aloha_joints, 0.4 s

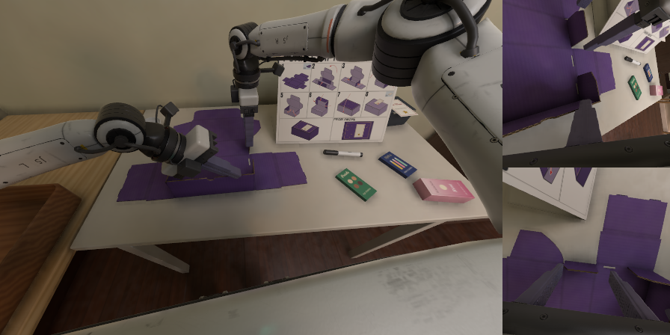R joints 106 7 -122 54 -58 77 -46, 587 -88 861, -1 0 -100, -100 10 1, 92. L joints 80 41 -84 117 -92 52 -109, 414 -22 875, 10 -65 -75, -8 -76 64, 0. Torso joints 276. Base. Camera 142 -14 1238, 61 -12 -78, -19 -98 0
[1.389, 0.713, -1.463, 2.033, -1.607, 0.912, -1.904, 0.00, 1.854, 0.114, -2.131, 0.940, -1.018, 1.351, -0.795, 0.72, 0.276, 0.000, 0.000, 0.000]

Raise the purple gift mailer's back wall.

[1.378, 0.697, -1.482, 2.013, -1.627, 0.916, -1.904, 0.00, 1.771, 0.096, -2.145, 0.895, -1.052, 1.292, -0.809, 0.72, 0.275, 0.000, 0.000, 0.000]
